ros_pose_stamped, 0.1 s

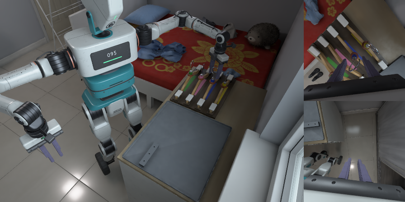R 398 -403 1029, 0 0 -100, 17 -99 0, 26. L 297 612 941, 0 0 -100, 98 -18 0, 62. Base. Camera 988 -308 1772, -60 38 -70, 55 84 -2
right_pose: {position: {x: 0.3979, y: -0.4034, z: 1.0285}, orientation: {x: -0.996, y: -0.086, z: 0.001, w: 0.001}}
right_gripper: {position: 0.0261}
left_pose: {position: {x: 0.2974, y: 0.6123, z: 0.9410}, orientation: {x: -0.770, y: -0.639, z: -0.001, w: 0.000}}
left_gripper: {position: 0.0618}
base: {forward: 0.0000, left: 0.0000, turn_left: 0.000}

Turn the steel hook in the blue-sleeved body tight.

right_pose: {position: {x: 0.3977, y: -0.4037, z: 1.0283}, orientation: {x: -0.996, y: -0.086, z: 0.001, w: 0.001}}
left_pose: {position: {x: 0.2976, y: 0.6122, z: 0.9409}, orientation: {x: -0.603, y: -0.798, z: -0.001, w: 0.000}}
base: {forward: 0.0000, left: 0.0001, turn_left: 0.000}
